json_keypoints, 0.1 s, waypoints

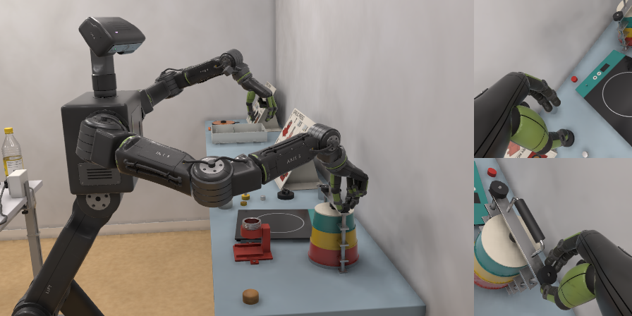R 653 -192 194, 0 0 -100, 81 58 0, 23, tips 14 28 124, 24 68 125, 7 66 125, -10 40 65, -21 39 59. L 486 308 341, 0 1 -100, -94 34 0, 35, tips 15 -22 125, 24 -71 125, 6 -71 125, -10 -41 66, -21 -39 59. Base. Camera 310 -1429 664, 5 96 -26, 100 -6 -3
{"right": {"points": [653.1, -191.5, 314.4, 635.7, -204.2, 194.4, 671.0, -179.1, 194.5], "thumb": [13.9, 28.3, 124.0], "index": [24.0, 67.6, 125.5], "middle": [6.6, 65.6, 125.1], "ring": [-10.1, 40.4, 65.3], "little": [-21.5, 39.2, 59.0]}, "left": {"points": [486.0, 306.5, 460.9, 460.4, 317.0, 341.0, 511.8, 298.5, 340.8], "thumb": [15.3, -21.7, 124.6], "index": [24.1, -71.3, 125.0], "middle": [6.2, -71.2, 125.2], "ring": [-9.7, -40.5, 65.7], "little": [-21.5, -38.9, 59.5]}, "base": [0.0, 0.0, 0.000]}

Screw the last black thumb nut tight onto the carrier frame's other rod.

{"right": {"points": [652.0, -191.8, 314.9, 638.6, -192.4, 194.9, 665.6, -191.7, 194.9], "thumb": [17.9, 52.3, 116.0], "index": [21.9, 52.6, 121.5], "middle": [5.4, 52.4, 120.1], "ring": [-10.1, 40.3, 61.1], "little": [-20.1, 39.2, 55.0]}, "left": {"points": [485.5, 306.1, 461.1, 460.1, 316.9, 341.2, 511.4, 298.7, 341.1], "thumb": [15.1, -21.1, 124.6], "index": [24.2, -70.5, 125.2], "ring": [-9.8, -40.4, 65.9], "little": [-21.3, -38.9, 59.6]}, "base": [0.0, -0.1, 0.000]}
